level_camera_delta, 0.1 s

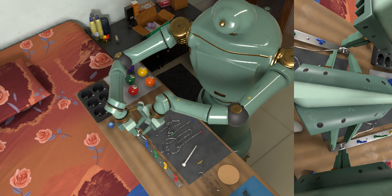R -133 1147 717, 29 96 -4, 54 -19 -82, 1. L -101 1146 737, -56 82 -10, -60 -31 74, 35. Base. Camera 1191, -5 78 62, 100 7 0

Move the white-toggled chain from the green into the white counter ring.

R497501498500500500499 L506494503500500499500 B500500500
